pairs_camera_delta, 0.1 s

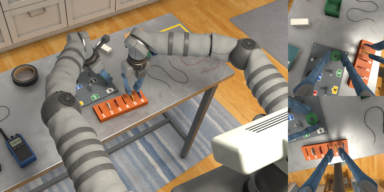R -44 -27 1205, -12 59 80, 86 -33 38, 18. L -159 -81 1254, 23 36 90, 65 63 -42, 35. Camera 1005, 10 -62 -78

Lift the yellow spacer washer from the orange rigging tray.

R: position x=+0 y=+0 z=+0 | L: position x=+0 y=+2 z=+1 grip=-35
